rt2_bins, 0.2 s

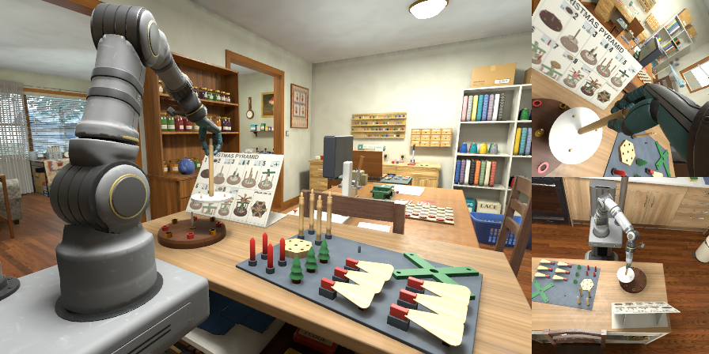R 494 206 1134, 0 0 -100, 98 -19 0, 9, tips 13 28 105, 20 49 106, 5 50 106. Base. Camera -141 -425 1190, 82 54 -16, 55 -83 0

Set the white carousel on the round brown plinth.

0 120 154 120 128 127 129 255 128 128 128 128 128 128 128 128 128 128 128 128
